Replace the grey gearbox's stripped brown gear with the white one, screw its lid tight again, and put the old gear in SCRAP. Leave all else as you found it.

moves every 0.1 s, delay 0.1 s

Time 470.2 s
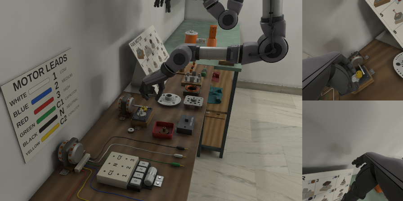C530 R514559606487599503448491585096t515488623i526605624m505606625r484606622l460602603e594568574 L504628481496600496596503472024t515472624i522433626m505433625r489460565l473461558e605569466

L548517489495500503500l500501501
L548517488495500503500
L546516489495500502500
L542515490496500502500
L534512492497500502500
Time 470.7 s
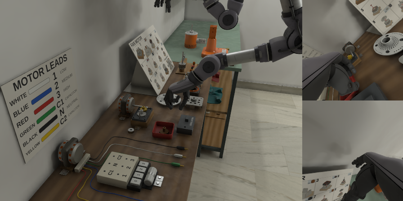C530 R514559605487599503448491585096t515488623i526605624m505606625r484606622l460602603e594568574 L528636475491599487596505472024t515472624i522433626m505434626r489460566l473462559e627560466

L526509494497500501500
L514505496
L508504498
hold
L501501500
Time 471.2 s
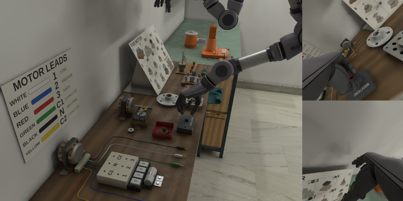C530 R514559606487599503448491585096t515488623i526605624m505606625r484606622l460602603e594568574 L538640472490598484596505472024t515472624i522433626m505434626r489460566l473462559e636555466

L500500500
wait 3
L499504498
L498508496
L498511497
L499511499
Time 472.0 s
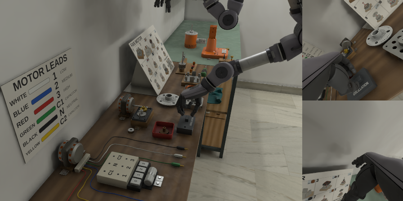C530 R514559606487599503448491585096t515488623i526605624m505606625r484606622l460602603e594568574 L538641471490598484596505472024t515472624i522433626m505434626r489460566l473462559e635556465

L500509500
L500505500
L500502500
hold
hold
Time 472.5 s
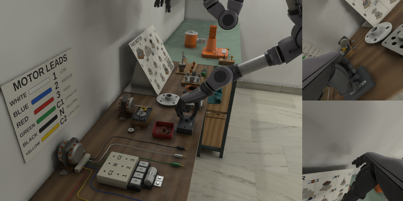C530 R514559606487599503448491585096t515488623i526605624m505606625r484606622l460602603e594568574 L537645471490598484596505472024t515472624i522433626m505434626r489460566l473462559e633557464

hold
Lt500497501i500505500m500504500
Lt500496501i499507500m500505500
Lt500495500i499507500m500506500
Lt500494500i499507500m500506500
Lt500494499i499507499m500506499
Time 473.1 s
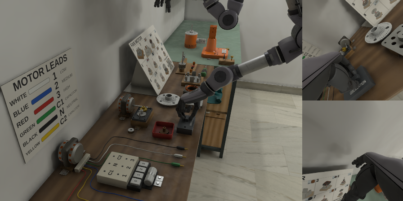C530 R514559606487599503448491585096t515488623i526605624m505606625r484606622l460602603e594568574 L537645471490598484596505472014t515469625i522440626m505439626r489460566l473462559e633557464

Lt500499499i500504499m500506499
Lt501493498i500505498m500503499
Lt502482494i499508497m500506497r500500498l500500498
Lt503473490i499512495m500509495r500500497
Lt504472489i499514495m500510494l500500497
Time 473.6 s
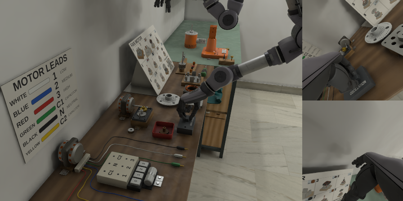C530 R514559606487599503448491585096t515488623i526605624m505606625r484606622l460602603e594568574 L537645471490598484596505472009t514467625i521443626m505443625r489460565l473462558e633557464

L500496500m500511494r500500497
L500490500r500500497l500500498
L499480500i499515494l500500498
L498469501r500500497l500500498
L491463503
